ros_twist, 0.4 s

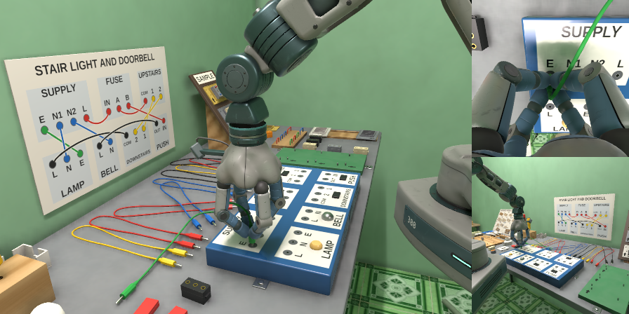R 440 -76 75, -1 0 -100, -98 -18 1, 4, tips 0 -13 154, 12 0 153, 0 10 154, -11 0 153. Base. Camera 551 449 396, -16 -93 -33, -98 18 -5

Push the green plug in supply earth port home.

twist: {linear: {x: -0.002, y: 0.001, z: -0.028}, angular: {x: 0.00, y: 0.00, z: 0.00}}
gripper: {position: 0.000}
thumb: {thumb_x: 0.000, thumb_y: 0.000, thumb_z: 0.000}
index: {index_x: 0.000, index_y: 0.000, index_z: 0.000}
middle: {middle_x: 0.000, middle_y: 0.000, middle_z: 0.000}
ring: {ring_x: 0.000, ring_y: 0.000, ring_z: 0.000}
cmd_vel: {linear: {x: 0.000, y: 0.000}, angular: {z: 0.000}}
